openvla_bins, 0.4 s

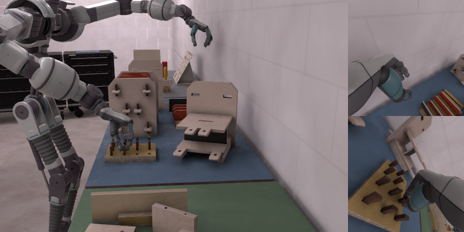R -206 124 1465, 13 97 -19, 99 -14 -4, 0, tips 21 47 153, 24 71 155, 8 55 88. L 160 -440 2162, -6 97 -22, -99 -3 16, 42, tips 21 -27 153, 34 -89 154, 9 -89 154. Base. Camera 565, -1 -96 -26

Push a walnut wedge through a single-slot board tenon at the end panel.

128 123 127 128 128 128 1 129 131 127 128 125 127 128 128 124 128 128 128 128 128 128 90 128 128 128 128 128 128 128 128 128 128 128 128
